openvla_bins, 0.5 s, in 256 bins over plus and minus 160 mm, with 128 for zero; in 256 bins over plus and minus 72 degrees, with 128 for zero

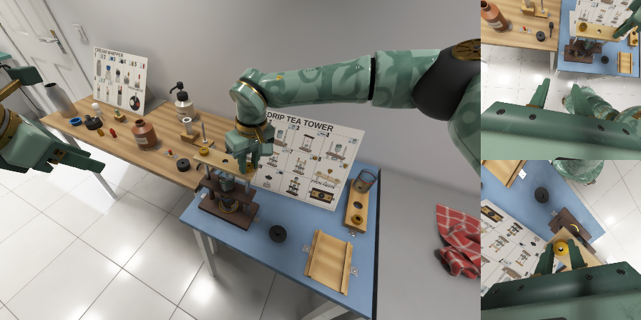R 22 17 546, -1 70 71, -85 36 -37, 27. L -287 1 384, 29 32 90, 82 40 -41, 42. Base. Head -4 46. Camera 663, 0 -70 -71

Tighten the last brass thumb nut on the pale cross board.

128 128 128 128 170 171 52 128 128 128 128 128 128 98 128 128 128 128 128
